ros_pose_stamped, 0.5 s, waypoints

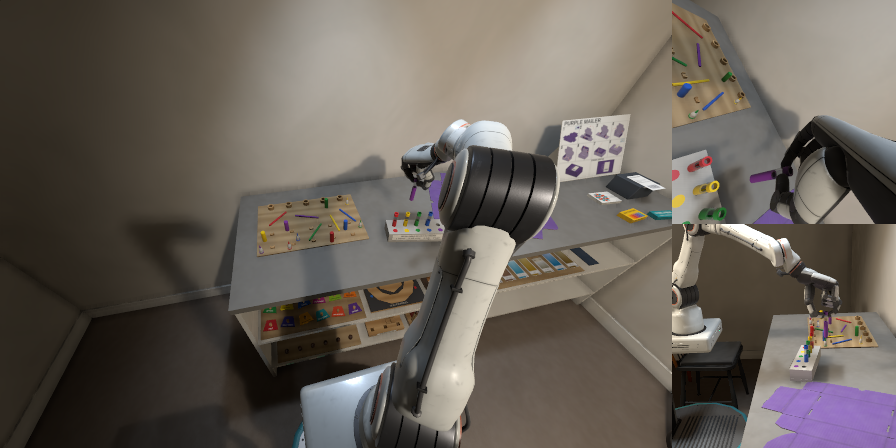R 693 -341 1001, 16 -31 -94, 95 29 6, 2, tips 25 49 154, 26 80 157, 9 64 89, -15 61 79, -31 59 72. Base. Camera 22 136 1519, 70 -17 -69, -24 -97 0
pose: {position: {x: 0.6930, y: -0.3412, z: 1.0011}, orientation: {x: 0.589, y: 0.788, z: -0.079, w: 0.159}}
gripper: {position: 0.0019}
thumb: {thumb_x: 0.0246, thumb_y: 0.0489, thumb_z: 0.1541}
index: {index_x: 0.0261, index_y: 0.0802, index_z: 0.1569}
middle: {middle_x: 0.0090, middle_y: 0.0640, middle_z: 0.0885}
ring: {ring_x: -0.0147, ring_y: 0.0608, ring_z: 0.0792}
little: {little_x: -0.0313, little_y: 0.0592, little_z: 0.0718}
base: {forward: 0.0000, left: 0.0000, turn_left: 0.000}

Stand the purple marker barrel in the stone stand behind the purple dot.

pose: {position: {x: 0.6229, y: -0.4167, z: 0.9911}, orientation: {x: 0.573, y: 0.800, z: -0.073, w: 0.161}}
gripper: {position: 0.0000}
thumb: {thumb_x: 0.0256, thumb_y: 0.0540, thumb_z: 0.1526}
index: {index_x: 0.0269, index_y: 0.0745, index_z: 0.1535}
middle: {middle_x: 0.0091, middle_y: 0.0633, middle_z: 0.0893}
ring: {ring_x: -0.0151, ring_y: 0.0613, ring_z: 0.0788}
little: {little_x: -0.0306, little_y: 0.0591, little_z: 0.0718}
